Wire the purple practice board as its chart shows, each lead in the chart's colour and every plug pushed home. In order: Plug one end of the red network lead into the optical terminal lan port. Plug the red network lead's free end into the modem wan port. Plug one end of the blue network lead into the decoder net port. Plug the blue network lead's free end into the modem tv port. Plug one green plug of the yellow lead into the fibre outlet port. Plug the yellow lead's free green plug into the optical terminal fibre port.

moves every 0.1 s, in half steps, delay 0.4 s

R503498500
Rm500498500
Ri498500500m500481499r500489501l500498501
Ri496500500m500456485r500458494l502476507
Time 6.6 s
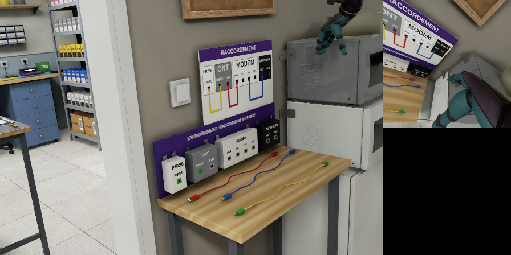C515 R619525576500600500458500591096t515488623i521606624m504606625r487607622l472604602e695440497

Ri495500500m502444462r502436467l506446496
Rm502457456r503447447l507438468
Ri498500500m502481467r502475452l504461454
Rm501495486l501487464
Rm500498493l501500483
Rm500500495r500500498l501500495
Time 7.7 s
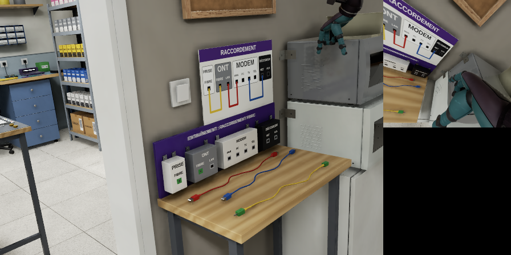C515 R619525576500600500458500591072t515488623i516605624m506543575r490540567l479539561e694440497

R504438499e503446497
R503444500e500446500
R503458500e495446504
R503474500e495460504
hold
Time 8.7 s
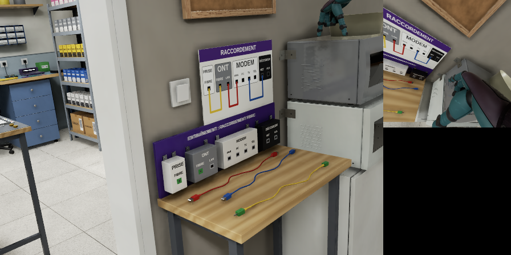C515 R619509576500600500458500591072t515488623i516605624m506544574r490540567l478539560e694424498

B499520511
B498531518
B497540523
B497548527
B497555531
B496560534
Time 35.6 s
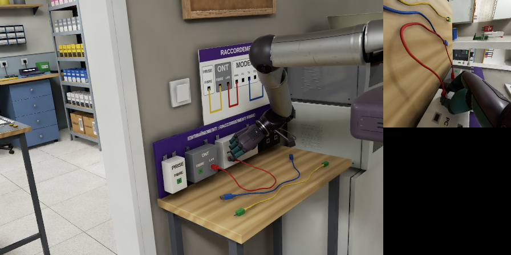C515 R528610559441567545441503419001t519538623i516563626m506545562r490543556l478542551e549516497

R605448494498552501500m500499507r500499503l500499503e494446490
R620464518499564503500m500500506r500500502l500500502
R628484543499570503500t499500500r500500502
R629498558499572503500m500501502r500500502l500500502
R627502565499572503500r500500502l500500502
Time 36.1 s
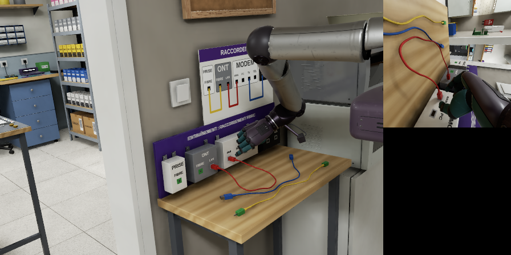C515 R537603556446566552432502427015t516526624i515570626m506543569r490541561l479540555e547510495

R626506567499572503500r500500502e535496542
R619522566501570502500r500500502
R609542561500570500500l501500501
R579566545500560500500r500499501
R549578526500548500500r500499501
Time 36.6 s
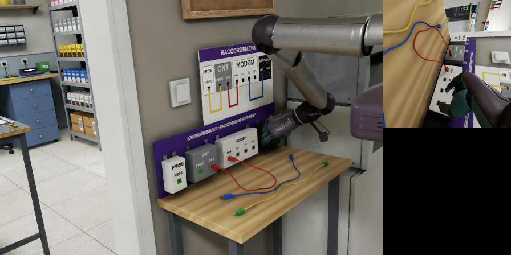C515 R564600566476566571405500468016t515525624i515569626m506543574r490541564l478540558e552504500

R521568511500530500500l500499501
R505548502
R500524500
R502510499500502500500
hold
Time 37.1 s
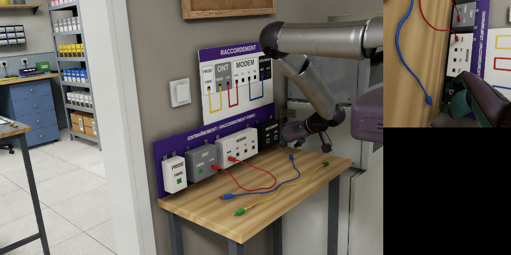C515 R583611577508567574401499511016t515525624i515569626m506543574r490540566l479540559e558508508

hold
hold
hold
hold
R499498498
hold
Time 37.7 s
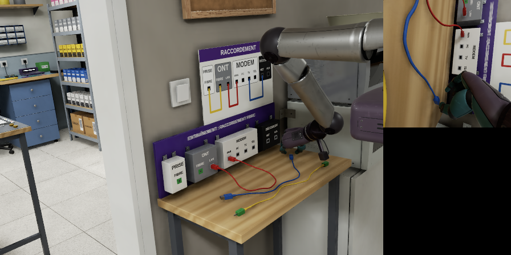C515 R584616577511567574401499516016t515525624i515569626m506543574r490540566l479539560e558512508

R499500498
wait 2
R503504503
R507510508
R510520515
R511528524
R511530524
R508524521t500504500i500493499
R505518513
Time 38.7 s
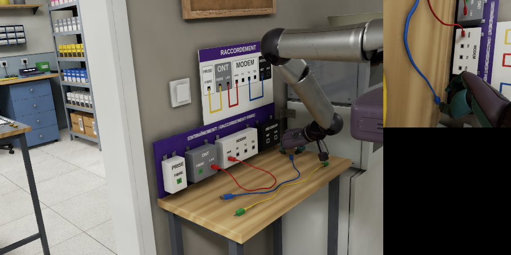C515 R584617578511567574401499516016t515525624i515569626m506543574r490540566l479539560e559512508

R503510507t500504500
Rt500504500i501496500
Ri501497500
Rt500504500i500497500
Rt500504500i500496500
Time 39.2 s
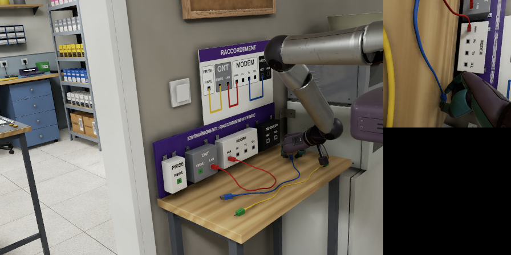C515 R585622583511567574401499516010t515529624i515564625m506543574r490540566l479539560e562517511

Rt500504500
Rt501500500i500499500
Rt501505498i501495498r500500499l500500499
Rt502511496i502490496m500500497r500500497l501500497
R502494499500498500500t501515495i502487495
R502482499500494500500t501509498i501493498m500500497r500500497l501501497
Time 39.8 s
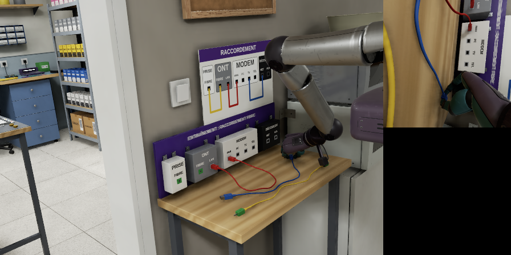C515 R585623583511567574401499516004t515533624i516560625m506544574r490540566l479539560e562518511

R503466501500482500500t501506499i501495499m500500497r500500497l501500497
R504450500500464500500m500500497r500500497
R510438503500448500500i501494498m500500497r500500497l500500498
R511434502498436501500i501493498m500500497r500500497l500500498
R509434507499432503500t501508497i501491497m500500497l500501498e539506530
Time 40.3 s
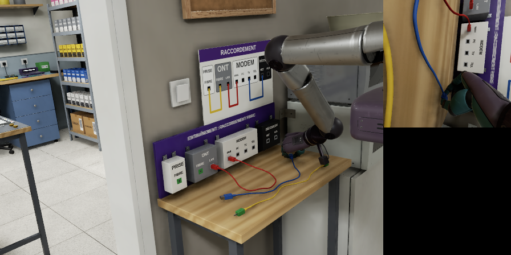C515 R585622583511567574401499515002t515534624i516559625m506544571r490540563l479539557e562518512

R504438516499430503500t501511496i501490496m500500497r500501498l500501498e547516533
R492450529499428503500t501512496i502488496m500500497e554524535
R480466542498428501500t501514495i502487495r500501498l500501499e561534537
R471480547498434501500t501515495i502485495m500501498r499501499l500501499
R467492547498446501500i502485494r499501499
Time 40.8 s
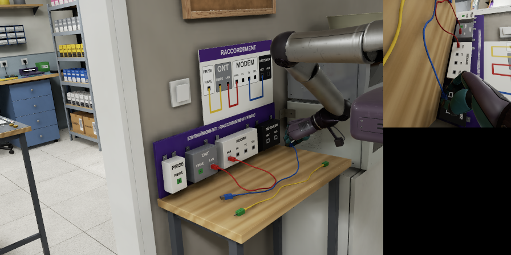C515 R585609584481567572403499475002t515534624i516559625m507544566r491540559l479540553e567516516

R467494538498462501500t501513496i502487495r499501499l500501499
R474498527500478500500t501508498i502492497r500501499
R482496515t501505498i501495498r500502499
R492498507
Rr500501500
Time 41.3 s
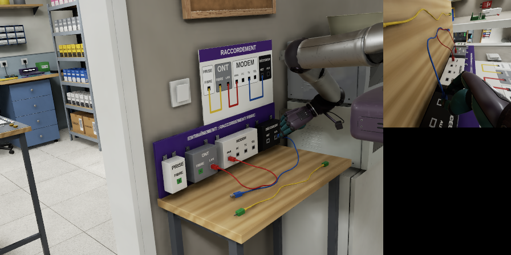C515 R579603592450567555425498434002t515535624i516558625m507545563r490541557l478541552e579522523

Rt500506499
hold
hold
R499506498
R497514499498500501500
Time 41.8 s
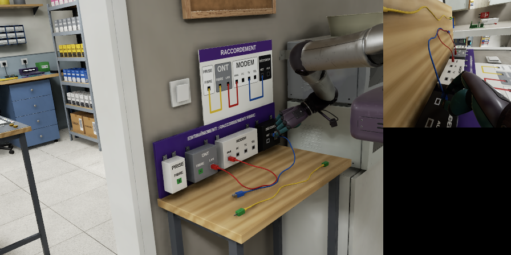C515 R576603595447567551429498429003t515534623i516559625m507545563r490543556l478542551e583524524

R497528499496500501500
R496536501
R495532504496500501500
R492522507
R490510508
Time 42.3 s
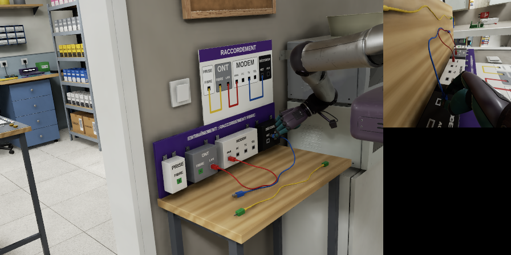C515 R576605595446567551429497429003t515534624i516559625m507545563r490543556l478542551e583524525

R490504508
R492500507
R492498507
R494498507
R495498504
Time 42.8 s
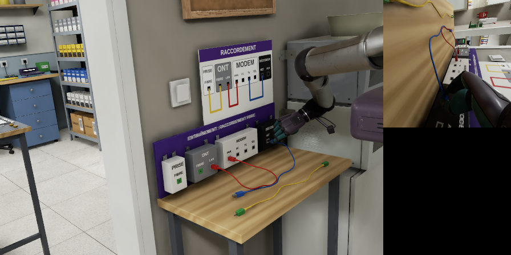C515 R574610597446568549430495429003t515534624i516559625m507545563r490543556l478542551e587529525

Rt501507498i501493498
Rt500509497i501492498
Rt500511497i501490497
Rt500512496i501488496
Rt500513496i502486495
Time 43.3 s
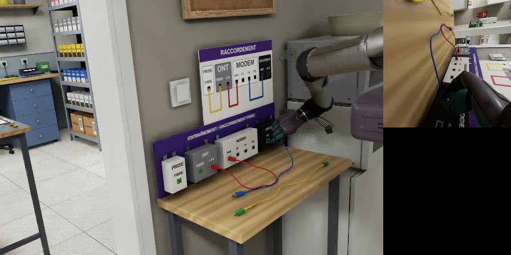C515 R573610598446568549429495429003t515534624i516559625m507545563r490543556l478542551e588529526

Rt501514495i503485494
R496498501502500499500t502524490i505476489
R495496504503498497500t504533484i507468483
R492496507507494495500t504533483i507468482
R490496512507492495500t503533483i507467482
R489496515507492495500
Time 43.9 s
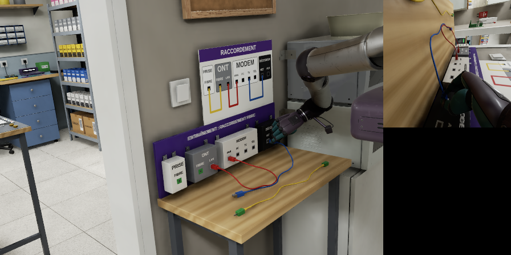C515 R573610598446568549429495429002t516535624i516559625m507545563r490543556l478542551e588529526

R489496515
R485496516
R482498520
R481498522
R485496523
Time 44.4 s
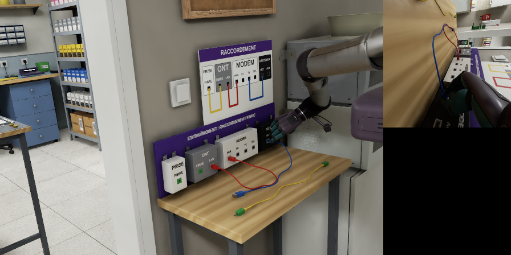C515 R572610599446568549432499427000t516537623i516559625m507545563r490543556l478542551e588530526

R484496521
hold
R488498513
R491498505
R493498503
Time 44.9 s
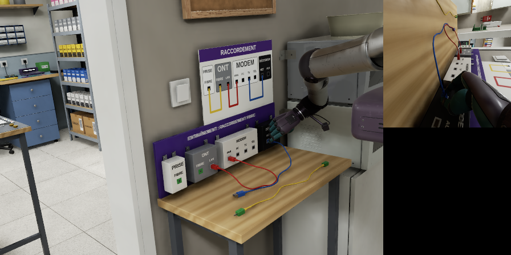C515 R571610601446569549433500426000t517538623i516560625m507545563r490543556l478542551e590531526

hold
R493496505
hold
hold
hold
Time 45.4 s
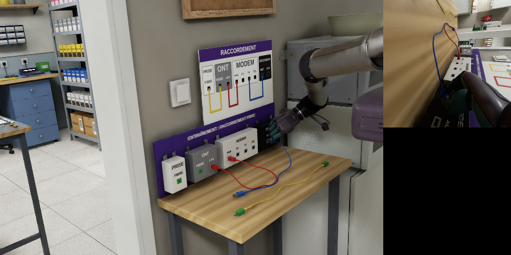C515 R571610601446569549433501426000t518539622i516560625m507545563r490543556l478542551e589530526

R495496504t500516494i503481493
R496498501t499500500i500499500
R499498498t500498500i500502500
R502496495t500496500i500504500
R510486488t499492500i500506499m500500502r500499502l500499501
R521472477498502501500t497490501i499506500m500500504r500500504l501497503
R529456459487512505500i499503500m500500506r500499503l500499504
R529446442471526509500t498496501m500500506r500498506l500499503
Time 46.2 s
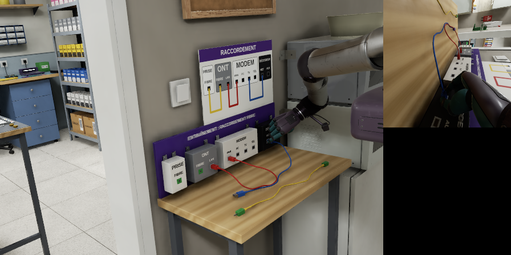C515 R571610601446568550433501426002t518536623i516563626m507545563r490543556l478542551e589530526

R514448424456538515500i500499500m500499504r500498505l500501504
R494458410449544517500m500500502r500500504l501499505
R473474406445546519500m500500502r500500502e442448473
R459486404443548520500r500500502e444454470
R452494407443548520500m499500502
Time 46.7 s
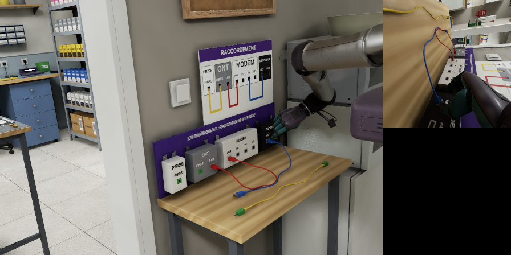C515 R576603594448571548427492433015t516526624i515568625m507545569r490541562l478540555e584524525

R448498409443548520500m499500502
R449498410443548520500
R449500410443548518500
R449500410443548518500m500499501
R448500409443548518500
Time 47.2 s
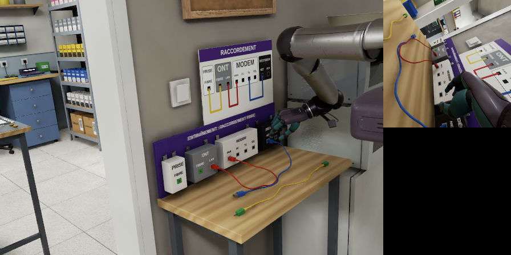C515 R569599575453581535413461471015t516526624i515568625m506544572r490541566l479539559e572513520

R449500410443548520500e475454473
R449500410443548520500
R451502410443548520500
R451502410443550520500
R451502410443550520500
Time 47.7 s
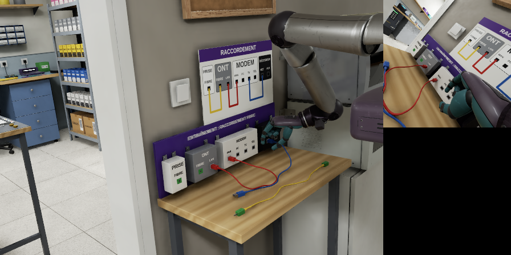C515 R558600555451585517417448521014t516526624i515568625m506543574r490541566l479539559e566502514

R451502410443548520500
R452506407443548518500
R452512409443548518500e496480489
R455528415444548517500e493502494
R461546425445548519500
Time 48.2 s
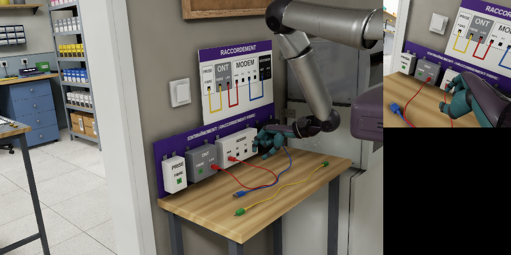C515 R547600536442581502441456568014t516526624i515568625m506543574r490541566l479539559e563492510

R473564446451544517500
R485572467458536514500
R494562485473524508500
R500544494
R501522497
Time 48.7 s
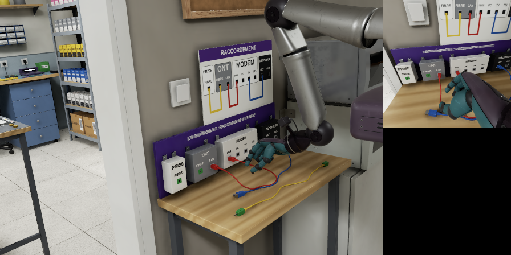C515 R537605518430571492474485595014t516526624i515568625m506543574r490541566l479539559e562490508

R502510499498500501500
hold
hold
hold
R499504496
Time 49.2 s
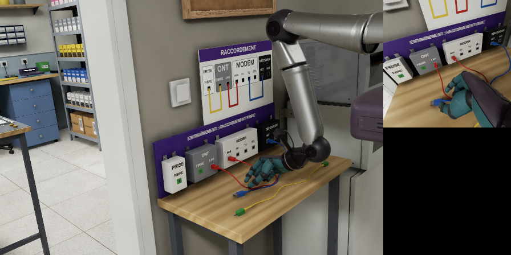C515 R535616515426567492488499599014t516526624i515568625m506543574r490541566l479539559e564500512

R495510493
R488522490
R481528490
R477528491499498498500
R481522494t500504500i500495500
R486516497
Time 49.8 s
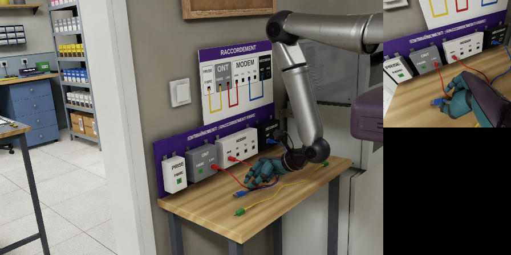C515 R535617515426567491488500599014t516526624i515568625m506543574r490541566l479539559e564501512

R492510497500500500500t499504500i500495500
Rt499504500i500493499
R499502498
Rt500503500i500493499
Rt500503500i500498499
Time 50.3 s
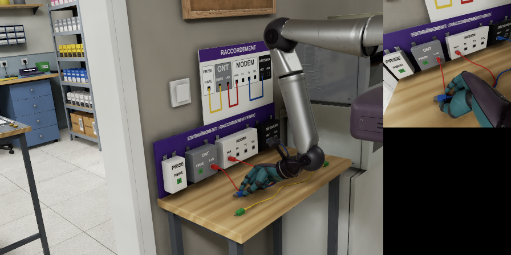C515 R531622514426567490487500599011t516529624i515566626m506543574r490541566l479539559e562506511

Rt500504500
hold
Rt500504500i500499500
Rt500504500i500499500
Rt500503499i500495499
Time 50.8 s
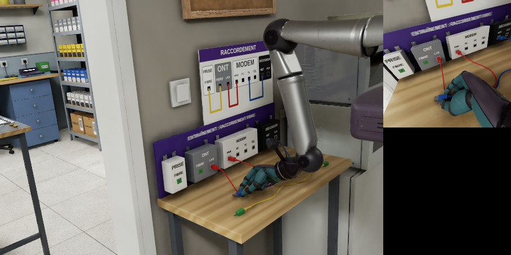C515 R530622514426567491487499599005t515533624i515563626m506543574r490541566l479539559e561506511

Rt501510497i501487497m500500498r500500498l500501498
Rt502516494i503481494m500500497r500500497l501500497
Ri503481494
Rt501516494m500500497r500500497l501500497
Rm500500497r500500497
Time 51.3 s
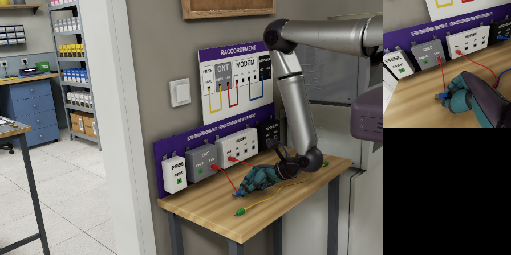C515 R530622514426567491487500599002t515537625i516565626m506543574r490541566l479539559e561506511

Rm500500497l500500498
Ri502481493m500500497r500500497l500500498
R505498496
R511488489m500500497r500501497l500501498
R526474477500502500500
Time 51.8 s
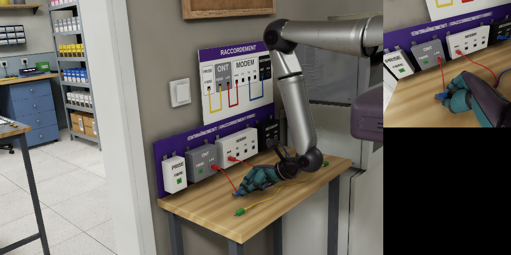C515 R530622514426567491487500599000t516539624i516563626m506543570r490540561l479539555e561506511

R553462459500510500500i503482494m500500497l500501498e500484500
R583458443500522500500m500501498r499501498e501500502
R613466438500534500500
R635478449500542500500
R642484486501546502500m500501499r500502499l500501499
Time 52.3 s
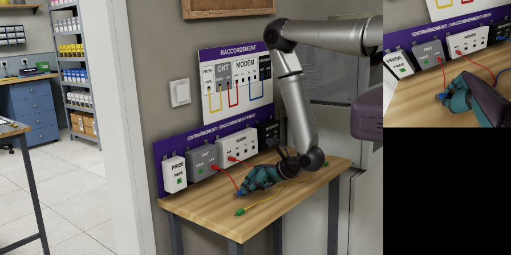C515 R531621512426567491487500599000t515539624i515562625m506544566r490541558l479540553e562506511

R644486529503546501500
R635484566503546501500
R620484591502548499500
R594482612500548500500e576452542
R566482627500548500500e565428531
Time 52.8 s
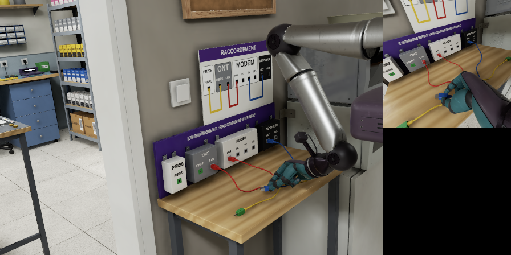C515 R554615503427567507510500600000t515539624i515562626m506545564r490542556l478541551e565511514

R520484636502548499500
R475486638502548499500
R432490631502548499500
R408492623500548500500
R394494615500548500500
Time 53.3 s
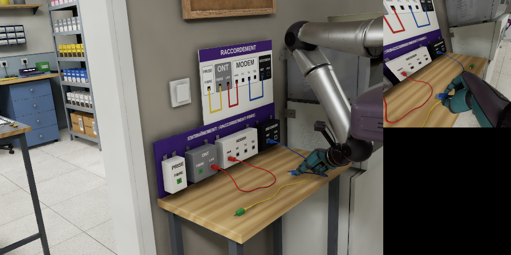C515 R576611523433567532542499591000t515539624i515562625m506545563r490543555l478542550e581507524

R393496612500546500500
R404500597500538500500
R422502577499530498500
R447502552
R467502532
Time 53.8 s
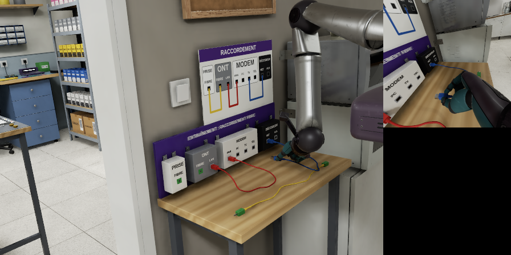C515 R565610552448567554571498571000t515539624i515562625m506545563r490543555l478542550e582494523

R487500516500502500500
R496500506
hold
hold
hold
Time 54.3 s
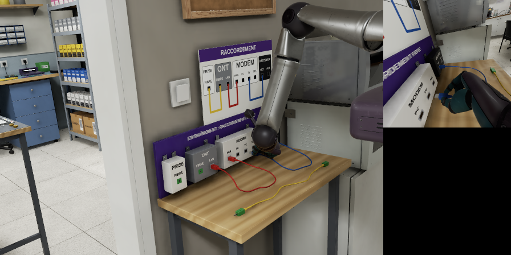C515 R550610568461567563583497555000t515539624i515562625m506545563r490543555l478542550e577496521

R499498503500502500500
R497496508501502497500
R494496511
R492496512
R491498510
R491498510
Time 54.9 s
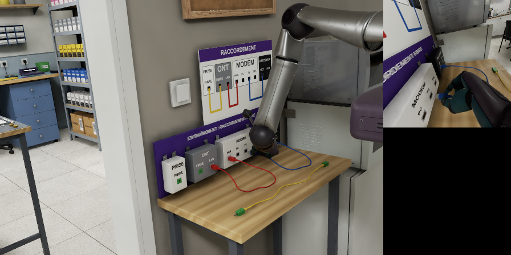C515 R549610569461567563584497555000t515539624i515562625m506545563r490543555l478542550e577497521

R493498509
R494498507
R496498506
R496498506
hold
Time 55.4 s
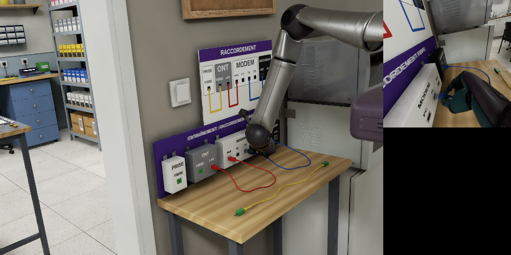C515 R547610571462567564584496555000t515539624i515562625m506545563r490543555l478542550e576497521

hold
hold
R495498504499502503500t504525489i505473489r500499501l500500501
R491498505497504503500t506533482i507465482
R488498509498504505500t506534481i507464481
R486498509498504505500r500501500
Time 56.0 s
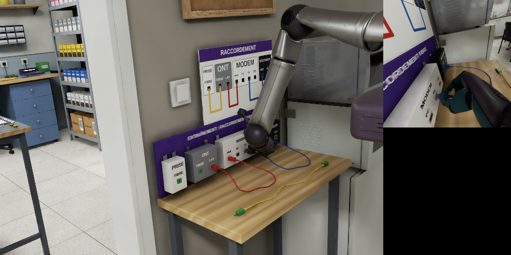C515 R546610572462567564584496554000t514539624i515562626m506545563r490543555l478542550e576498521

R485498512498504505500t506533482
R482498513498504505500i507464481
R479498517
R477498517500502504500
R478498515
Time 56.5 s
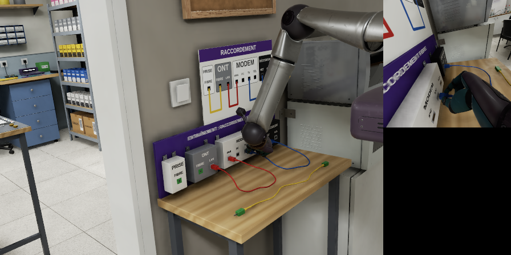C515 R545610573462568563585499552000t514540623i516562626m506545563r490543556l478542551e576498521

R477498517
R482500513
R487500511t509530484l501500499
R492500507
R498500505
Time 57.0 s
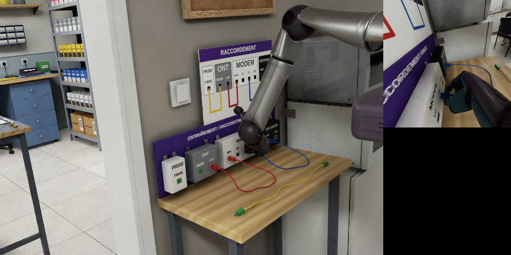C515 R543610574463568564587501550000t511543622i515564626m506545563r490543556l478542551e576498521

R498500505
R498500505
hold
hold
R497500503t506523489i505470487
